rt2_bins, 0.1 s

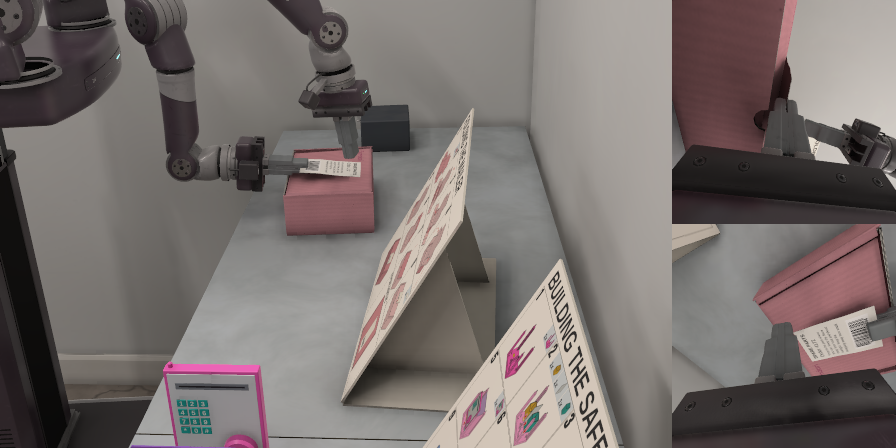R 573 -56 150, 14 6 -99, -92 39 -10, 0. L 479 26 94, 100 -5 -8, 8 0 100, 0. Base. Camera 564 -1489 666, -2 91 -42, 100 -1 -5

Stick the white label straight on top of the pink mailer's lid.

0 129 139 122 128 128 128 255 128 128 128 128 128 128 255 128 128 128
